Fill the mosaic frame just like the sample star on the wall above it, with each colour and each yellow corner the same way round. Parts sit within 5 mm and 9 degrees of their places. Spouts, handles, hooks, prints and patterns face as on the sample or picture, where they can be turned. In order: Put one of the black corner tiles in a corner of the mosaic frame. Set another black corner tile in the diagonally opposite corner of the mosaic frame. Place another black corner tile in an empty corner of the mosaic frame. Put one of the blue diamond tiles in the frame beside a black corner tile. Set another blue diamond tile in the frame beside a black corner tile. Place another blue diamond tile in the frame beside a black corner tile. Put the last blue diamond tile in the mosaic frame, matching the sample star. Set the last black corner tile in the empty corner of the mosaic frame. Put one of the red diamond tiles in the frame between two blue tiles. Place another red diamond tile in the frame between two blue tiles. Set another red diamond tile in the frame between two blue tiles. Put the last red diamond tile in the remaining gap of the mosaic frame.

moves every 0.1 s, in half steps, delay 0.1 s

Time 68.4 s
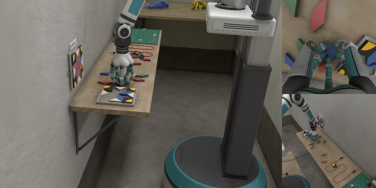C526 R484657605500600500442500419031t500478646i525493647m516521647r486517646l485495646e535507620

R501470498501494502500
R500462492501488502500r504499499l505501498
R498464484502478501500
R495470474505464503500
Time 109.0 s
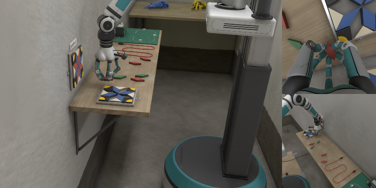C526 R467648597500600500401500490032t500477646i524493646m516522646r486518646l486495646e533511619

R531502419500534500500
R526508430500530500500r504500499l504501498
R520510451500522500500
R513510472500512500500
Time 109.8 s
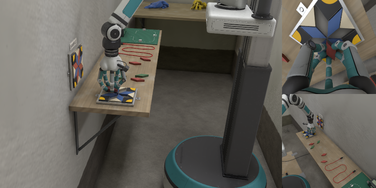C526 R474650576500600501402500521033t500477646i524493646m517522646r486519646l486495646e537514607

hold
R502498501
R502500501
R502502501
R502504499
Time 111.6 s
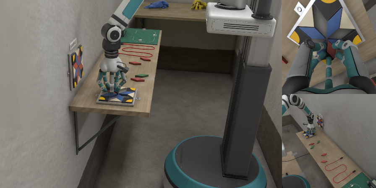C526 R474652576500600500402500521039t500473646i526492647m518524647r485521646l483495646e537515607

Rt500498500i501500500r499501500l499500500
Rt500498500i501500500m501501500r499501500l499499500
Rt500497500i501500500m501501500
Rt500497500i501500500m501501500r499501500l499499500
Rt500501501m498498500r499501501l490497501
R502492501r499501501
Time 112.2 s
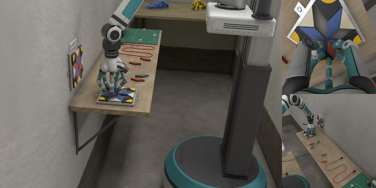C526 R474652576500600500402500521045t500469646i527491647m519526647r484523646l482494646e537515607

R503486503
R506480513
R508478529500498500500
R515480554500496500500
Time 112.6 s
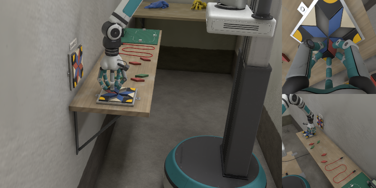C526 R474649577500600500402500521042t500471647i527491647m517524647r483524647l473491647e537513607

R522486579500494500500
R526490601500492500500
R527494613500490500500
R530496616500490500500
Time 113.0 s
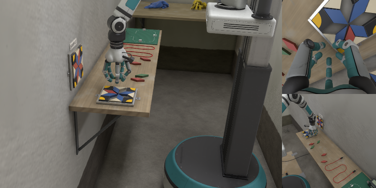C526 R479647595500600500401500516042t500471647i527491647m517524647r483524647l472491647e538505615

R530496616500490500500
R530498616500490500500
R530498616502490499500
R530498616502490499500
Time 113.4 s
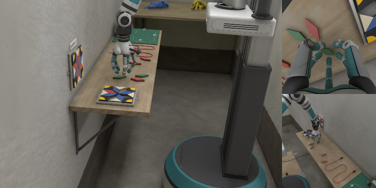C526 R485647620500600500400500508042t500471647i527491647m517524647r483523647l472491647e538498629

R530498616500490500500
R530498616500490500500
R530500616502490499500
R530502616502492499500
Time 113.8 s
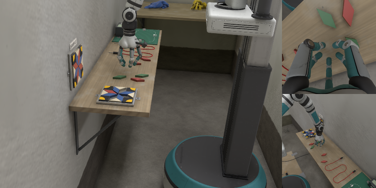C526 R492647645500600499400500500042t500471647i527491647m517524647r483523647l472491647e539494643

R530504614500492500500
R528508602500492500500
R522514587502492501500
R517516562502494501500
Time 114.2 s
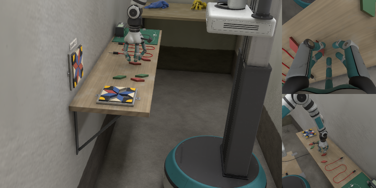C526 R498649668500600499400500494042t500471647i527491647m517524647r483523647l472491647e541494658

R511516539
R505512519
R502506506
R502500499500500500500
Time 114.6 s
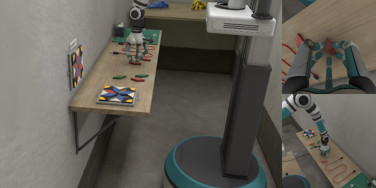C526 R499652676500600500400500492042t500471647i527491647m517524647r483523647l472491647e540496664

hold
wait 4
R502500499
hold
hold
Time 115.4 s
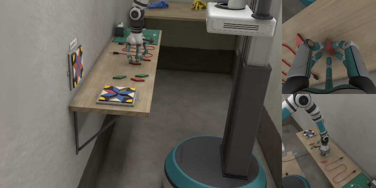C526 R499652675500600500400500492042t500471647i527491647m517524647r483523647l472491647e540497664

hold
R501506502
R501512502
R502516501
R502514501
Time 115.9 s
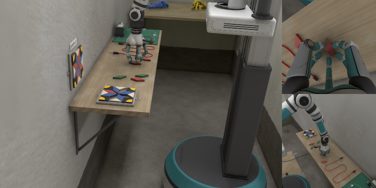C526 R499654675500600500400500492042t500471647i527491647m517524647r483523647l472491647e539498664

R502510501
R502508501
hold
hold
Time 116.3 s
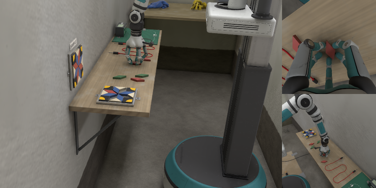C526 R499657676500600500400500492042t500471647i527491647m517524647r483523647l472491647e538500665

hold
Rt500504500i496501500m498497500r502497500l505502499
Rt500505500i495501500m497496500r503496500l506502499
Rt500505500i495501500m497496500r503496500
Rt500501500i497501500m497495500r503496500l505502500
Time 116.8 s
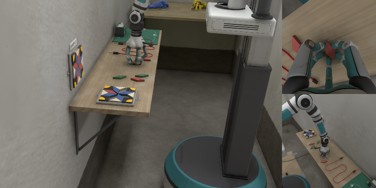C526 R499657676500600500400500492037t500474647i525492647m516522647r484522647l475492647e538500665

Ri500500499m500500499r500500499l504501500
Rm500500499r500501499l504501500
Rl505501500
Rl504502500
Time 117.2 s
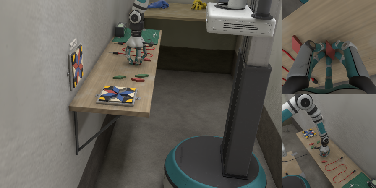C526 R499657676500600500400500492036t500474647i525492647m516521647r484520647l480494646e538500665

Rl505502500
Rl505502500
Rt500503499i497501499m498497498r502498499l503501498
Rt500506498i493502498m495494497r504495498l506502496
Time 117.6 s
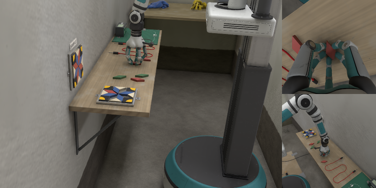C526 R499657676500600500400500492036t500474647i526492647m516522647r484521646l484495647e538500665

Rt500505498i493502497
hold
Rm495494497r503498499
Rr503499499
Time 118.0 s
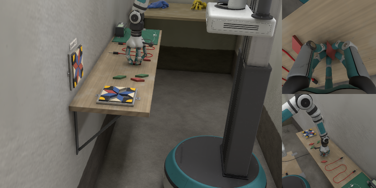C526 R499657676500600500400500492032t500477646i525493646m516521647r486518646l485495646e538500665

hold
R502492501t500502499i494501498
R502482501
R500472494500498500500
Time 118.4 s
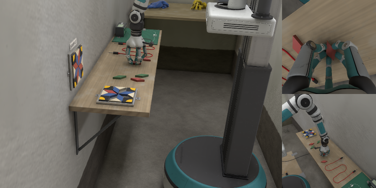C526 R499656676500600500400500492032t500477646i525493646m516521646r486518646l485495646e538500665

R499466482500492500500
R498464461500484500500
R493470438500476500500
R489480416500468500500i493500497m496494497r504500499
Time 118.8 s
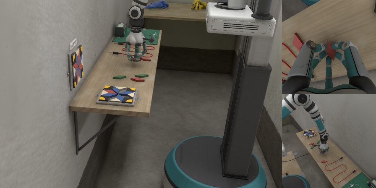C526 R498649670500600500401500484032t500477646i525493646m516521646r486518646l485495646e541495661

R489488399498460501500
R487492392498456501500
R486496390498456501500
R486498390498458501500
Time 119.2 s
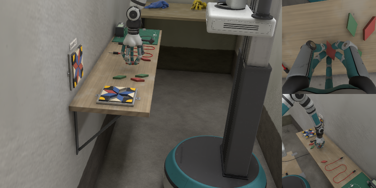C526 R495647648500600500411500455032t500477646i525492646m516521646r486519646l485495646e540492648

R489498391498458501500l504501498
R487498392498456501500
R487498392498456501500
R486498390499456502500
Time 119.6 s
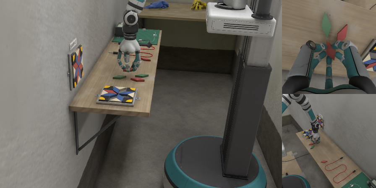C526 R492647623500600499430500429032t500477646i525492646m516521646r486519646l485495646e540494634

R486498390499456502500
R487498392498456501500
R487500392498458501500
R488504397498460501500
